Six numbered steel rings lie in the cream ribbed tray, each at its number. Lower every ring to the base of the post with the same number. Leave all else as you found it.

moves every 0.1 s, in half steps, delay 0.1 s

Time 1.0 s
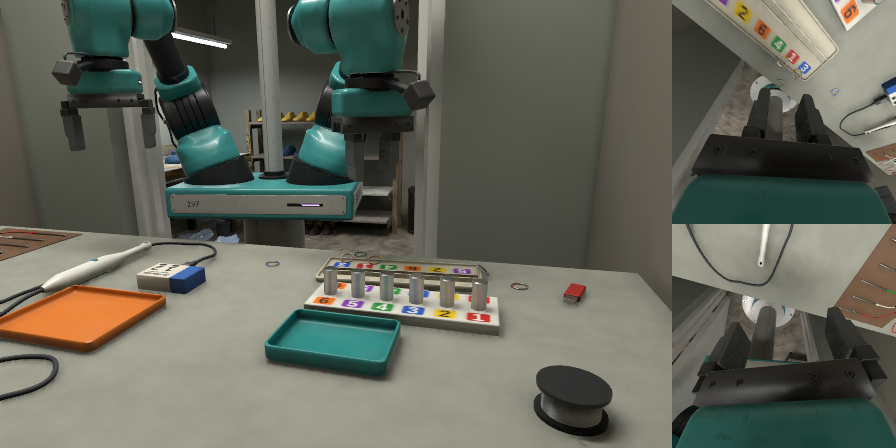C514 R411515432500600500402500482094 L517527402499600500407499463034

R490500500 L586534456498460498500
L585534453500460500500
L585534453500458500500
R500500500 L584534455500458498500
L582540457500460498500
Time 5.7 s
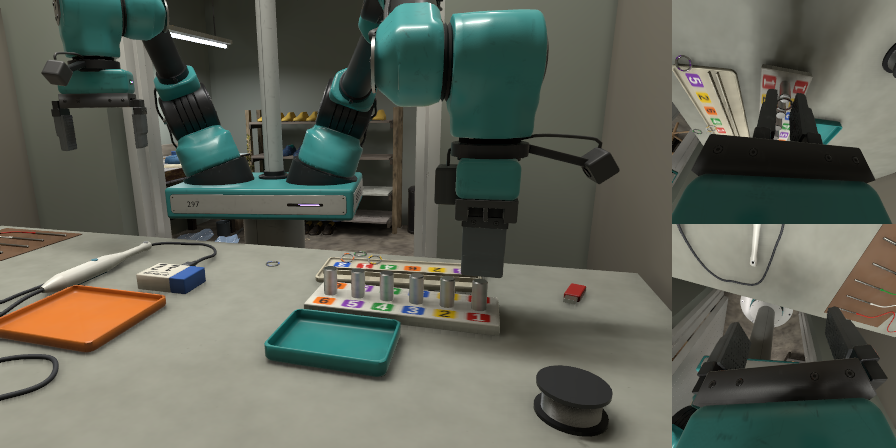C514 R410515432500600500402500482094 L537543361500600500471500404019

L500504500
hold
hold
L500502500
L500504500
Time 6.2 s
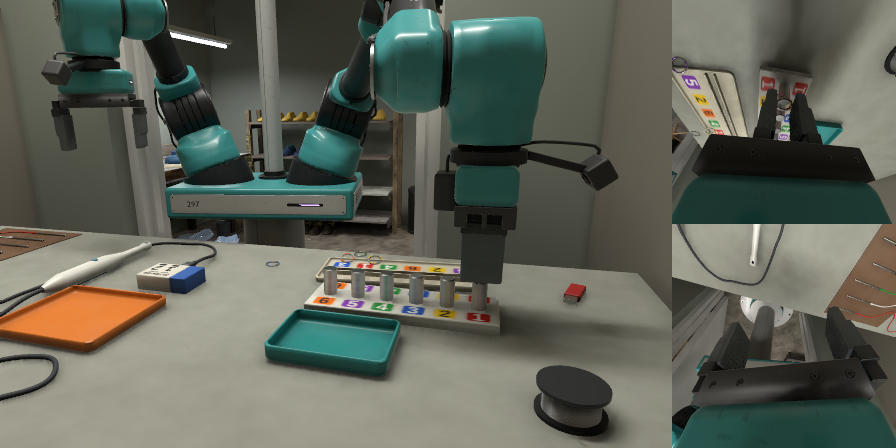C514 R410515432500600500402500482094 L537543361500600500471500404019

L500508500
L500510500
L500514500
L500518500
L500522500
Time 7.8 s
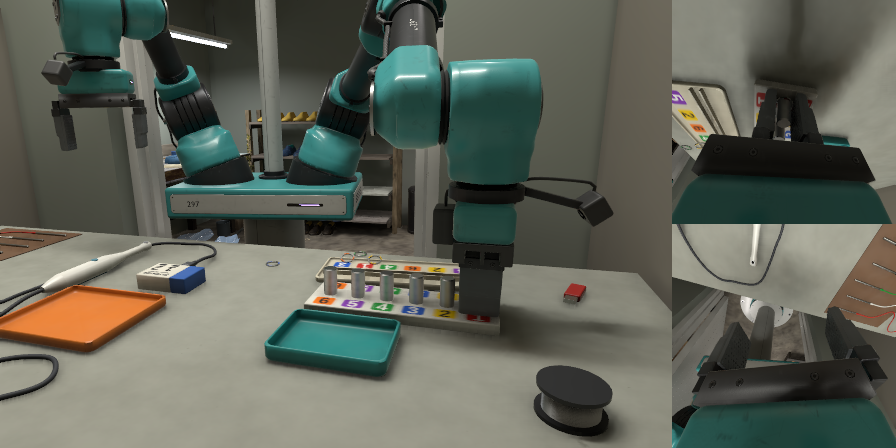C514 R410515432500600500402500482094 L537552361500600500471500404030

hold
L500496500
L500486500
L497470504500504500500
L494450509500508502500
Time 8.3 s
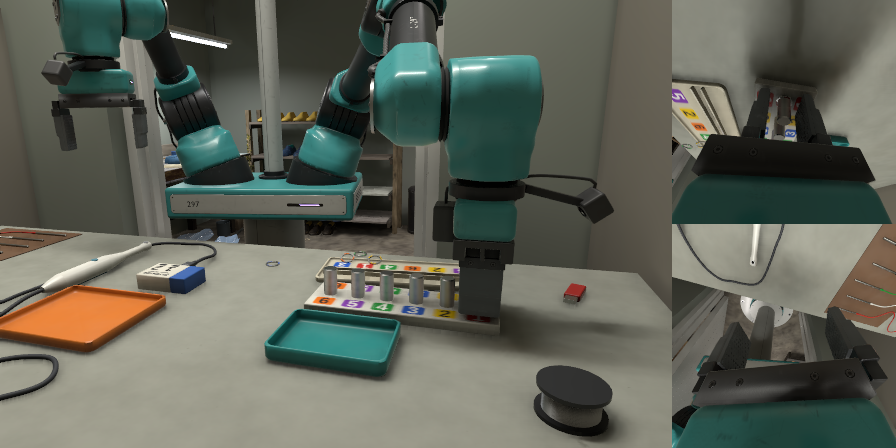C514 R410515432500600500402500482094 L537550361500600500471500404034

L486446524501524506500
L474462544505544509500
L464480561508560512500
L460490568510570512500
L460498572514574512500
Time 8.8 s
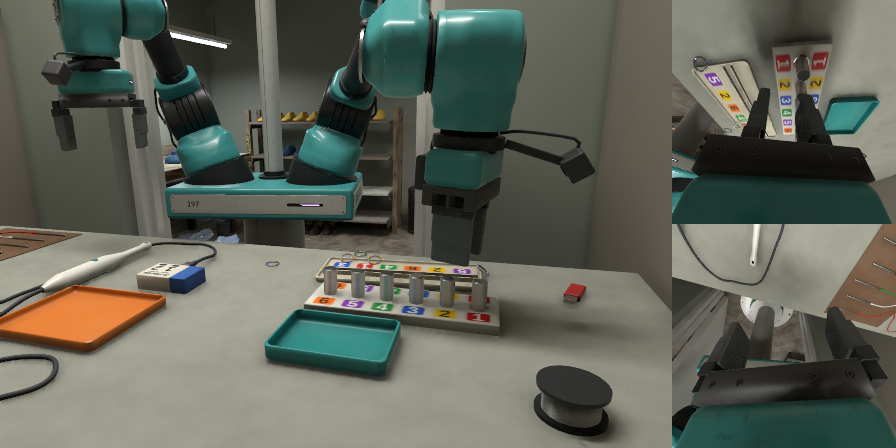C514 R410515432500600500402500482094 L530540372493600505437500422034

L460498572516574511500
L458500570517574509500
L458500570517574507500
L462506571517572505500
L464514569518568501500
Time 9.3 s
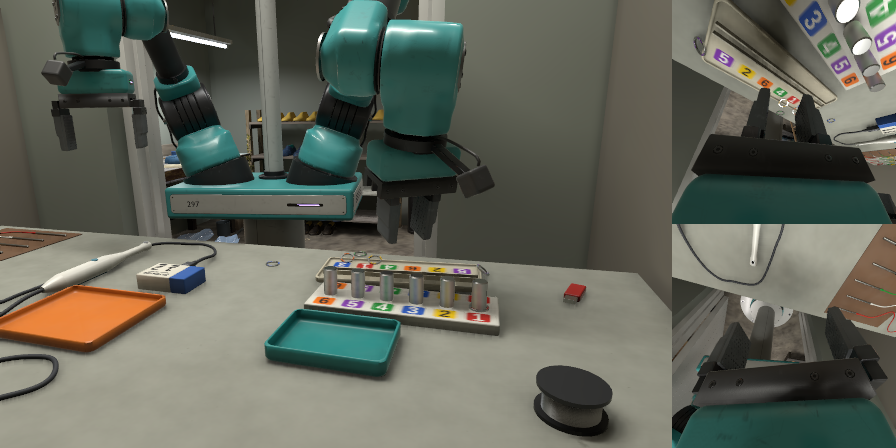C514 R410515432500600500402500482094 L519540392496597524402500482034

L474528561514556498500
L482536546508538499500
L493534529506520501500
L496522513
L499512504
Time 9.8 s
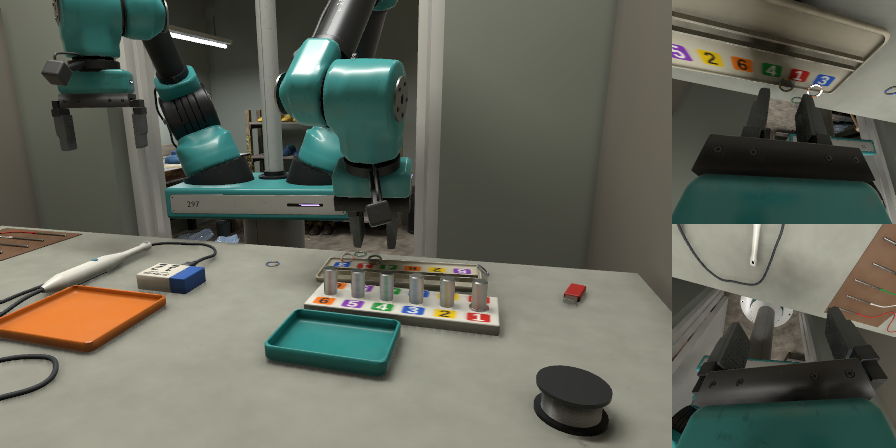C514 R410515432500600500402500482094 L513547404506594533402500520034

hold
hold
hold
L502502502
L502508502500500500493
L501514504
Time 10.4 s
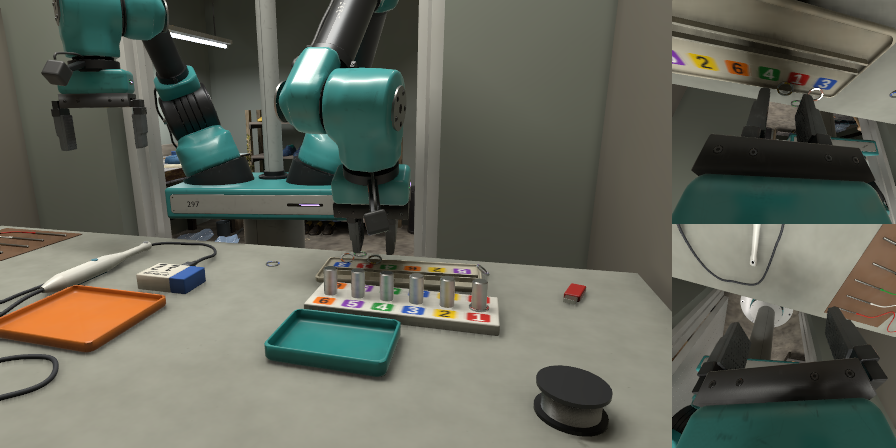C514 R410515432500600500402500482094 L514549405506594533402500520034

L501520506
L503516507
L501510504
hold
L500502500
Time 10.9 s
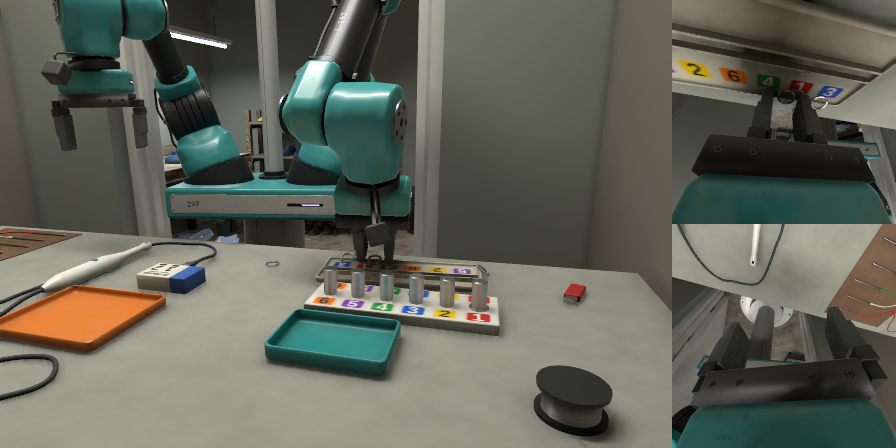C514 R410515432500600500402500482094 L514552406506594533402500520027

L500502500500500500485
hold
hold
hold
hold
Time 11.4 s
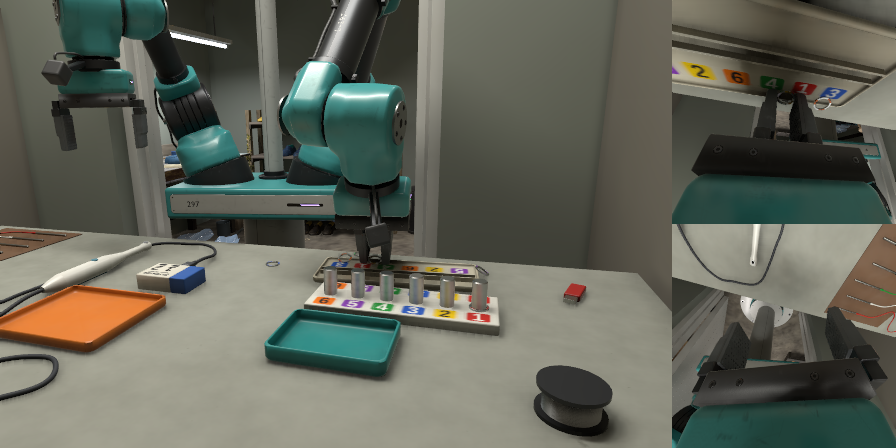C514 R410515432500600500402500482094 L514552406507594533402500520019

hold
L500490500500500500504
L500476498498496500500
L505456485496484499500
L509446469494468501500
L514460452488448500500
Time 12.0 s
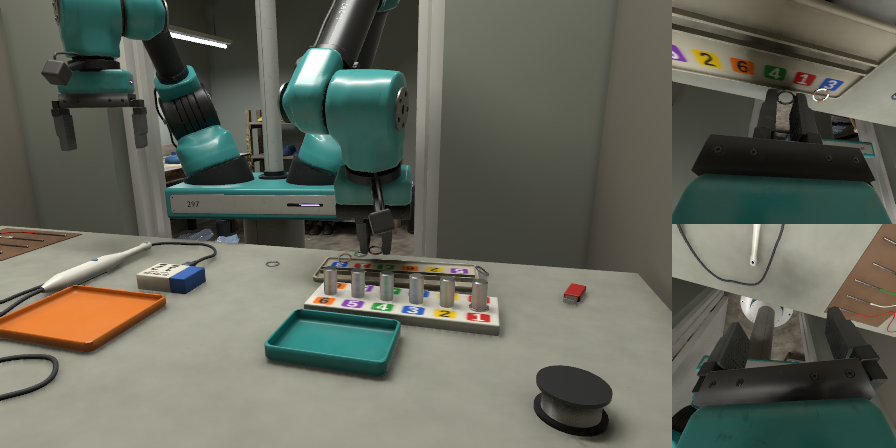C514 R410515432500600500402500482094 L515545404504595532401500511019

L521480435484432499500
L523494425482424497500
L523500421481420495500
L523502421483420491500
L524502419484420487500
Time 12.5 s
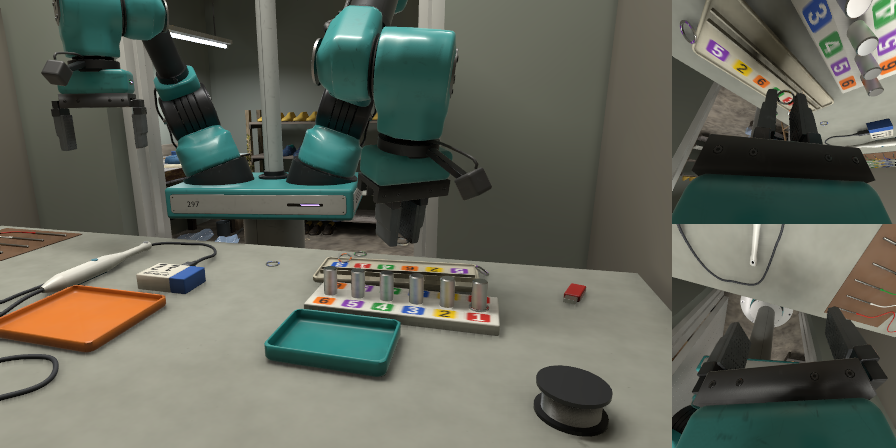C514 R410515432500600500402500482094 L521541385491599514416500446019

L524502419486422486500
L525504423488426486500
L520504440492442488500
L513506460493462491500
L506510479497480493500
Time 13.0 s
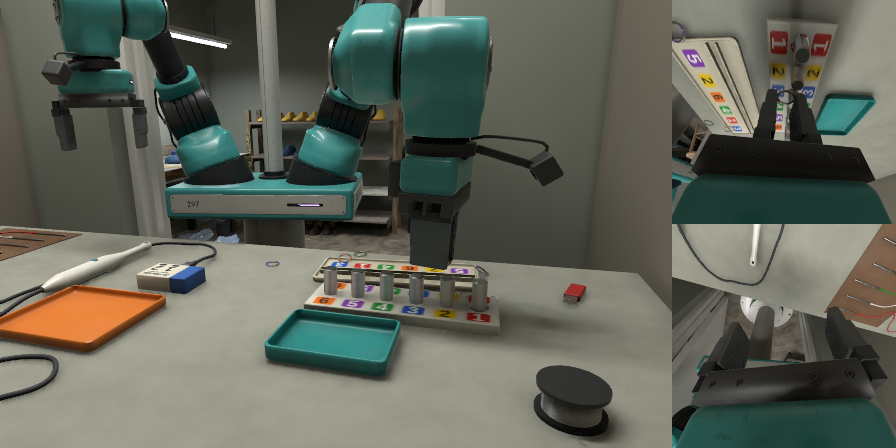C514 R410515432500600500402500482094 L527542365499600500468500405019

L501514494
hold
L500502500500500500500
L500500500
hold
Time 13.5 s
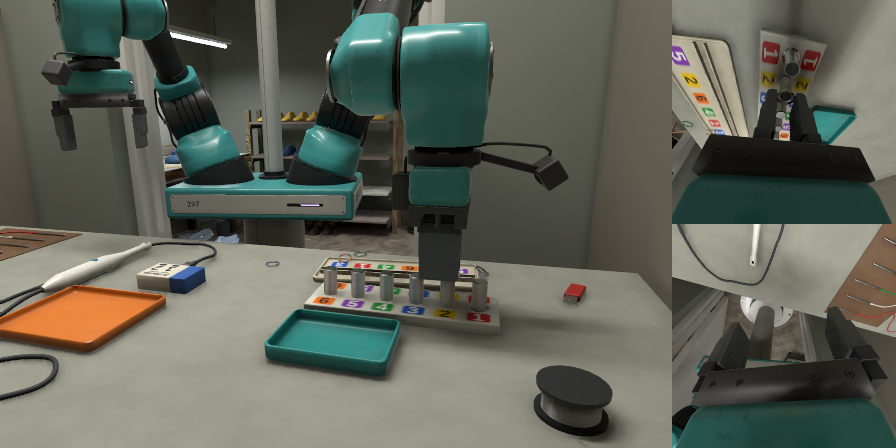C514 R410515432500600500402500482094 L527544364500600500471500404019

hold
L500502500
L500504500
L500508500
L498510500
L498514500
L500520502
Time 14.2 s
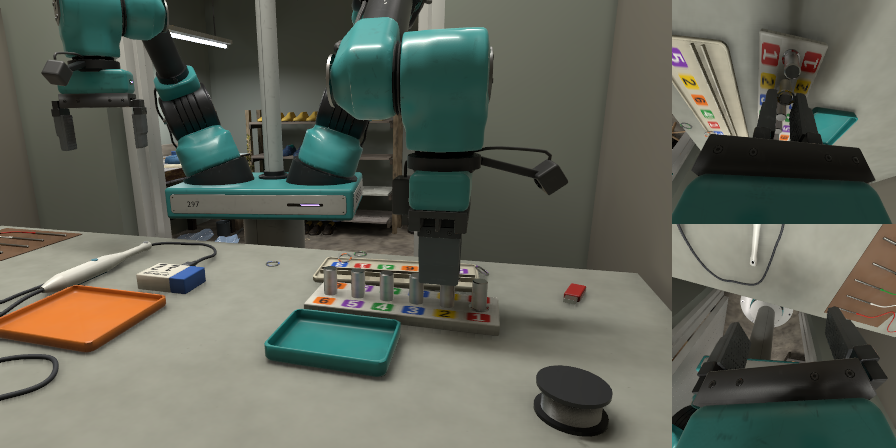C514 R410515432500600500402500482094 L527545364500600500471500404019

L500524500
L500530500
L500530500
L500524502
L500518502
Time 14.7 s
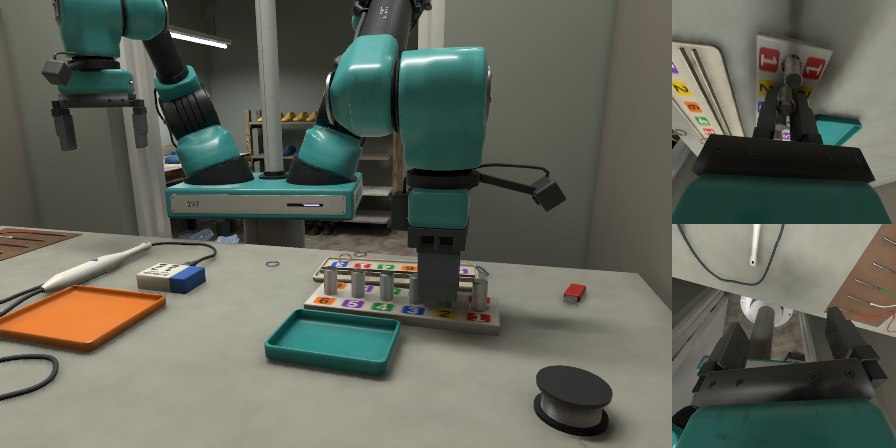C514 R410515432500600500402500482094 L527550364500600500471500404020

L500518502
hold
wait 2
L500504502
L500500502500500500515
hold
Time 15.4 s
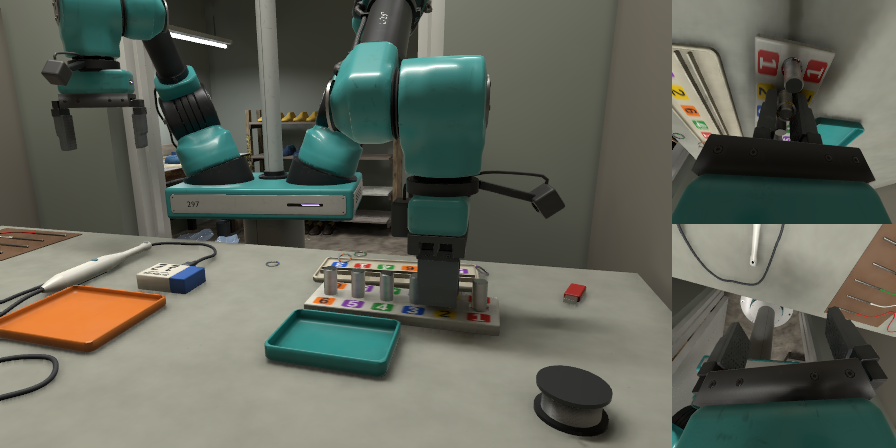C514 R410515432500600500402500482094 L527551364500600500471500404019

hold
hold
hold
hold
L500490500
L500478500500500502500
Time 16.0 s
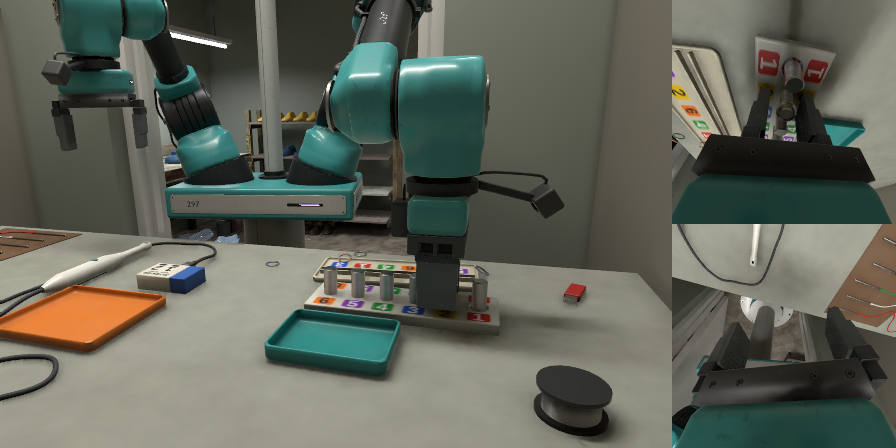C514 R410515432500600500402500482094 L527550364500600500471500404034

L500462498501500506500
L502452498504500511500
L502460498507500519500
L504478499508500528500
L506492499509500532500
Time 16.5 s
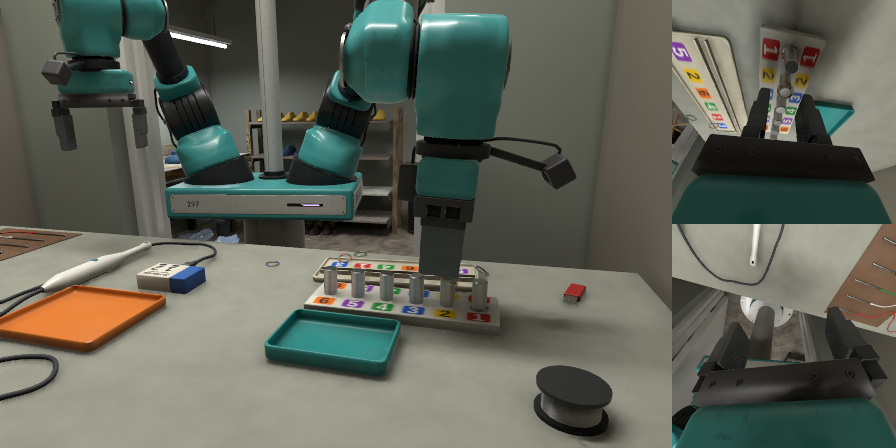C514 R410515432500600500402500482094 L528540364489599503471499404034

L506496499509500532500
L507498497509500532500
L507498497507500530500
L504498499505500521500
L502498500504500513500
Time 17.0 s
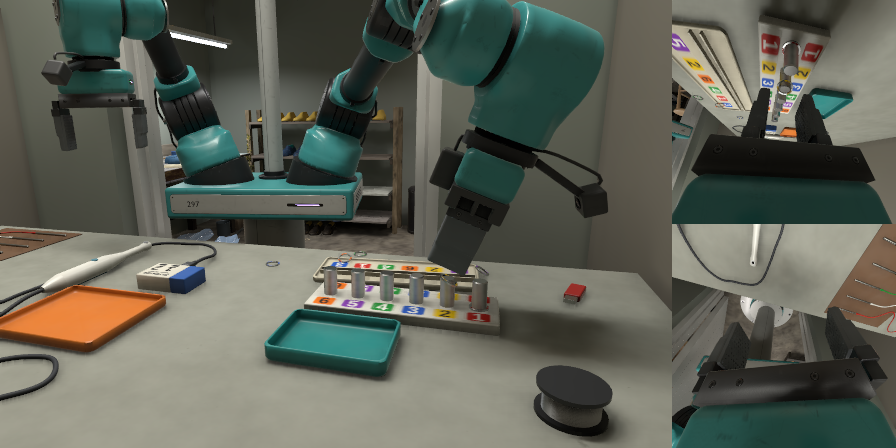C514 R410515432500600500402500482094 L529539364461592509471498404034

L500504500503500507500
L498506500
L498504502
hold
hold
